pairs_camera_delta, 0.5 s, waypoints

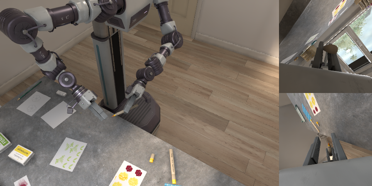R -151 113 942, 67 73 12, -43 26 87, 34. L -69 93 985, -43 81 -39, 35 -25 -90, 14. Camera 871, -1 -68 -73

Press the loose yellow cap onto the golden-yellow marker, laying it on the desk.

R: position x=+17 y=+66 z=-41 rotation rx=-3.7 ry=-8.4 rz=+9.4 grip=+6 | L: position x=+0 y=+0 z=+0 rotation rx=-3.4 ry=+6.9 rz=-3.4 grip=-14
